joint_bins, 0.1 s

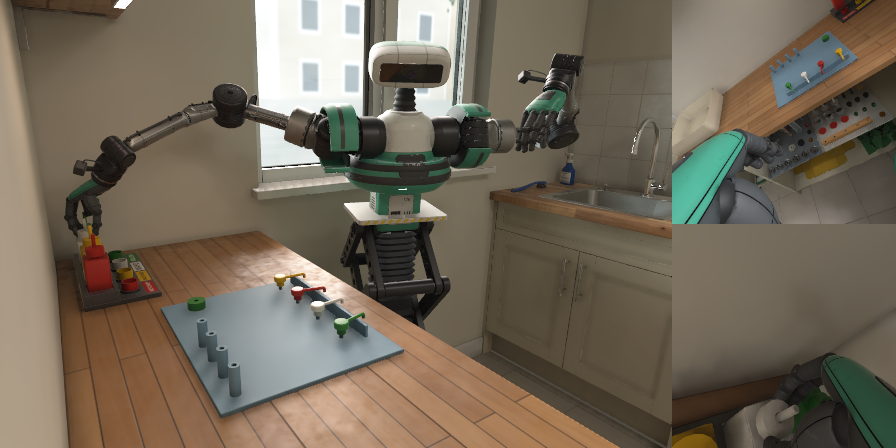R joints 46 118 -80 69 84 -57 84, 89 -859 130, 1 -1 -100, -47 -88 1, 31, tips 15 24 124, 24 71 126, 6 70 125, -10 43 56, -22 42 51. L joints 107 91 -64 129 128 -84 -15, 298 236 337, 0 0 -100, -46 89 0, 96, tips 15 12 123, 21 -106 124, 4 -106 125, -13 -107 122, -28 -104 102. Torso joints 299. Base. Camera 1295 -510 438, -94 23 -26, 24 97 0

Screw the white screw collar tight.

128 128 128 129 128 129 127 79 128 126 128 128 130 128 128 129 128 128 127 128 128 127 128 128 128 128 128 128 128 128 255 128 128 128 128 128 128 128 128 128 128 128 128 128 128 128 128 128 128 128
